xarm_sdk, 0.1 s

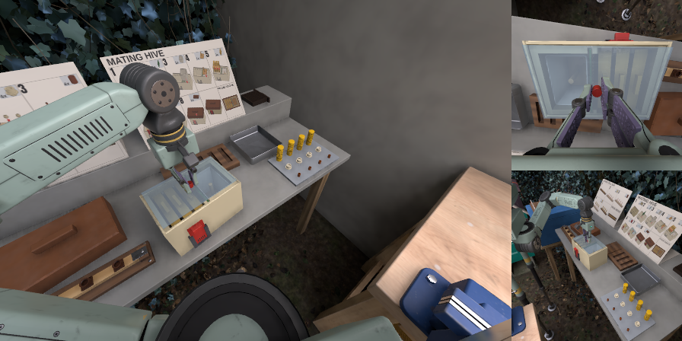R 584 67 170, 0 0 -100, -47 88 0, 14. Base. Camera 233 -21 547, 66 -18 -73, -26 -96 0
arm.set_servo_cartesian([583.6, 66.5, 170.2, -180.0, 0.1, -151.8])
arm.set_gripper_position(102)
base.move(0.0, 0.0, 0.0)

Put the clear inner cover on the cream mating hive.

arm.set_servo_cartesian([583.1, 66.6, 162.3, -179.6, -0.2, -151.4])
arm.set_gripper_position(69)
base.move(-0.1, 0.0, 0.0)
